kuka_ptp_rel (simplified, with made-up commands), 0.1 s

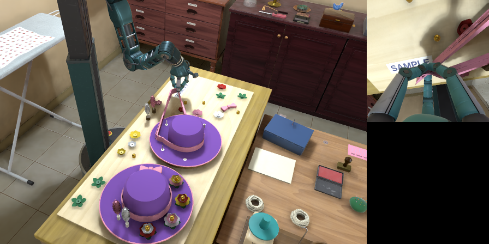R joints 46 11 121 37 -108 136, 367 -205 61, 0 1 -100, -95 -31 0, 1, tips 0 -6 154, 6 4 154, -11 7 155. Torso joints 717. Base. Camera 211 -1465 1001, 11 73 -68, 99 -10 5

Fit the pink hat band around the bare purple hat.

PTP_REL {A1 1.45, A2 0.51, A3 -0.38, A4 0.19, A5 0.09, A6 0.27}
GRIP(0.0)
